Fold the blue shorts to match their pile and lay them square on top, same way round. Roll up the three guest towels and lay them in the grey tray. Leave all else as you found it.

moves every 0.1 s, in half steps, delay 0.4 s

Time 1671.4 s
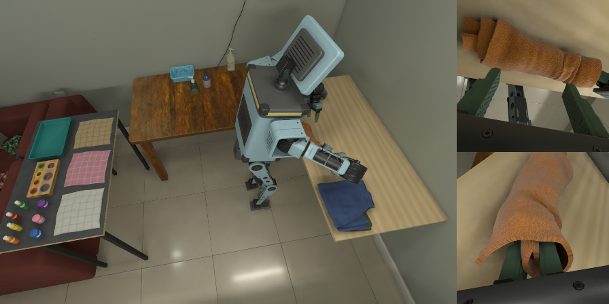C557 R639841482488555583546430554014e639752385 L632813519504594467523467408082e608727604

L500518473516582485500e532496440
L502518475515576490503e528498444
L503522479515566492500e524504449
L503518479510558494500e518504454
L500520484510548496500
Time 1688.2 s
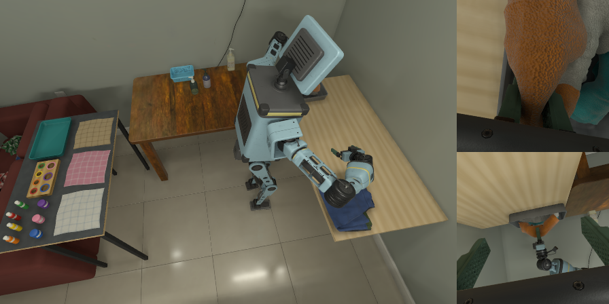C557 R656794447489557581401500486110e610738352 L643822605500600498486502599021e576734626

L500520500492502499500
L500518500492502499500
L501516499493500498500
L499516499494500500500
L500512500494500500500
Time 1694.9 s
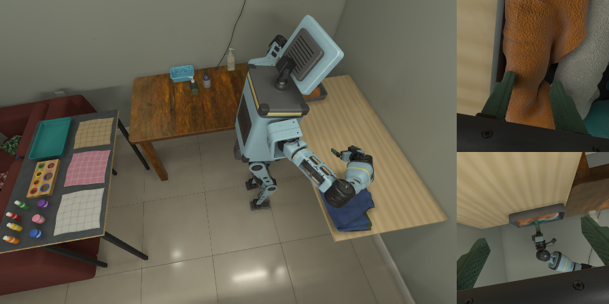C557 R656794447489557581401500486110e610738352 L643833606501600492486508599042e577740625

L482450492504500502500
L476452491504500502511
L469452492504500502500
L466452492503500500511
L465456494
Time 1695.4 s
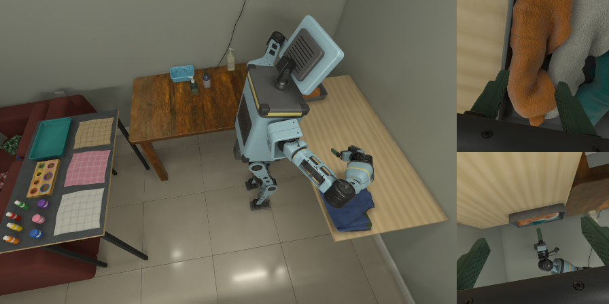C557 R656794447489557581401501486110e610738351 L641818606501600496486504599061e572735627

L463460495501500501507
L469464495
L473470497500500500504
L479478497
L485486498
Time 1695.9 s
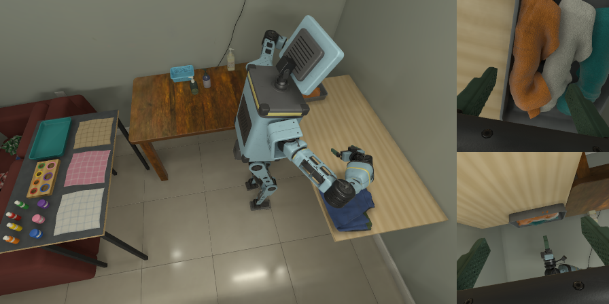C557 R656794447489557581401500486110e610738351 L633805604501600500486501599083e562733629

L493492498
hold
hold
hold
L504504502499490501500
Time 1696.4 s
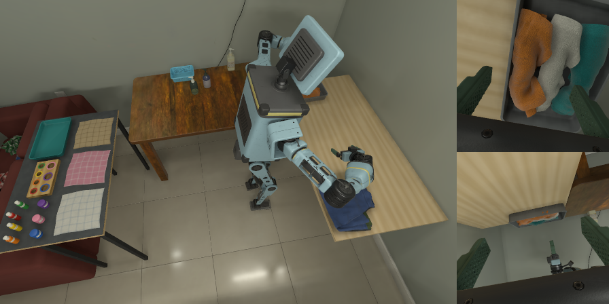C557 R656794447489557581401500486110e610738351 L626798603501600500486500599094e555734630

L508506503499478501503
L512506505500472500500
L512504505500470500500e516490497
L512506505500468500500
L514506504500468500500
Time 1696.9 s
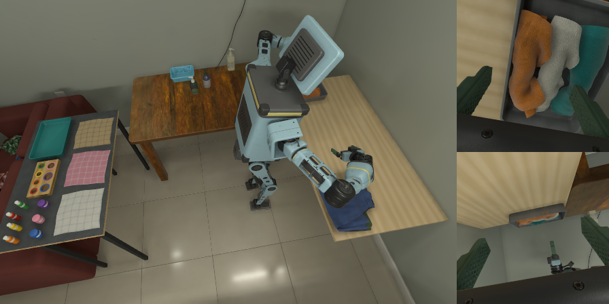C557 R656794447489557581401500486110e610738351 L626798603500600500483500599094e555734630

L512510505500468500500
L514508507501466499503
L514510507500464500500
L515510505500464500500
L515512505500464500500
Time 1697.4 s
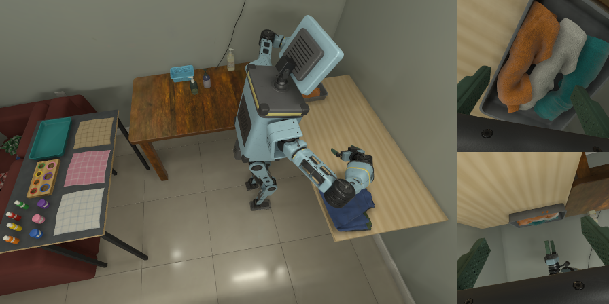C557 R656794447489557581401500486110e610738352 L630799604499600499455500590097e558732630

L512512505500466500500
L512512505500466500500
L512512505500466500504
L511514506501466499500e513494497
L511514506501466499500
